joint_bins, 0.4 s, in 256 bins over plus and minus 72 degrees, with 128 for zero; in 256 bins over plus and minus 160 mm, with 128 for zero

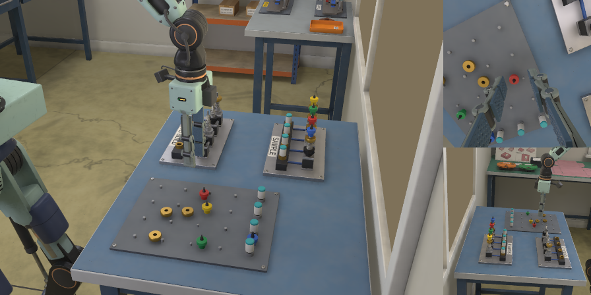R joints -18 34 -6 103 5 42 13, 511 121 103, 1 0 -100, 4 100 0, 37. Torso joints 398. Base. Camera 863 -750 673, -27 82 -51, 95 31 0

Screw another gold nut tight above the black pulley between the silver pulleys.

156 135 145 128 113 121 57 69 128 128 128 128
